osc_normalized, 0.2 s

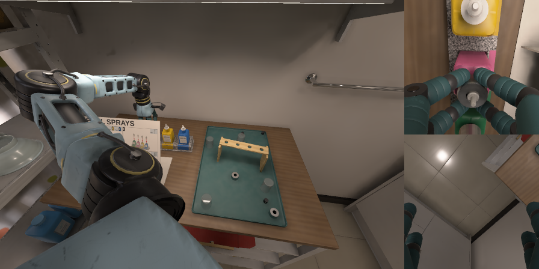R 536 -189 354, 0 0 -100, 0 100 0, 112, tips 19 -66 131, 19 66 131, -19 66 131, -19 -66 131. L 226 684 124, 0 0 -100, -63 -78 0, 3, tips 20 10 129, 19 -9 130, -19 -10 130, -19 11 130. Base. Head 55 43. Camera 100 70 607, 42 60 -68, 82 -58 0

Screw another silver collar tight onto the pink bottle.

[0.000, 0.000, 0.000, 0.000, 0.000, 0.000, -1.00, 0.000, 0.000, 0.000, 0.000, 0.000, 0.000, 0.000, 0.000, 0.000, 0.000, 0.000, 0.000, 0.002, 0.004, 0.003, 0.000, 0.000, 0.000, 1.00, -0.001, 0.026, 0.013, 0.000, -0.031, 0.013, 0.000, -0.030, 0.013, 0.000, 0.029, 0.013, 0.000, 0.000, 0.000, 0.000, 0.000]
